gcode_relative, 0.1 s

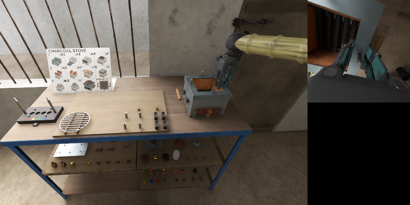R 785 -501 162, 0 0 -100, -10 -100 0, 32. Base. Head -9 39. Camera 135 -14 618, 76 -12 -64, -15 -99 0

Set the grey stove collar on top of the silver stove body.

G91 G1 X-0.1 Y0.0 Z-2.8 A0.0 B0.0 C0.0 S21.8
